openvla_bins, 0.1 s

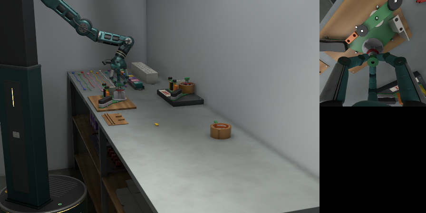R -234 -132 2746, 1 96 28, 77 -18 61, 24, tips 0 -20 152, 17 10 152, -18 10 152. Base. Camera 1526, 0 -96 -27

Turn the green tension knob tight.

128 128 128 128 144 133 15 128 128 128 128 128 128 128 128 128 128 128 128
